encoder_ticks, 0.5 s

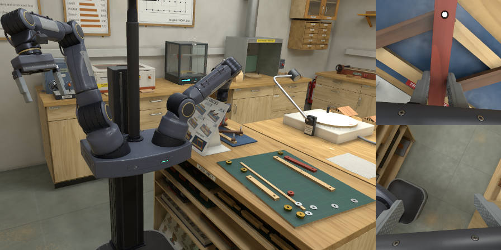R joints 25 -25 -7 95 2 89 -66, 254 -389 441, 35 20 -91, 50 -86 0, 110. L joints 95 41 -44 78 48 60 -26, -189 643 75, 1 2 -100, 84 55 2, 25. Torso joints 589. Base. Camera 1236 -487 675, -80 50 -33, 51 86 4
2336,1762,1965,3127,2069,3058,1296,110,3132,2516,1545,2941,2596,2735,1751,25,589,0,0,2048

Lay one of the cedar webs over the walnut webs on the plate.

2336,1761,1965,3127,2069,3059,1296,110,3155,2528,1563,2932,2616,2738,1733,13,589,0,0,2048
